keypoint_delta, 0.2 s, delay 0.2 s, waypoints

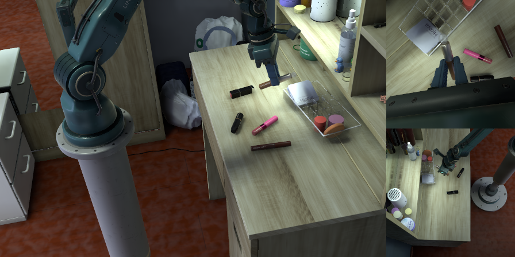R 161 715 1059, 26 96 -8, -24 -1 -97, 15. Camera 825, -5 63 77, 100 9 0

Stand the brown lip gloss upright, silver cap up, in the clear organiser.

R485507493589447457594447485
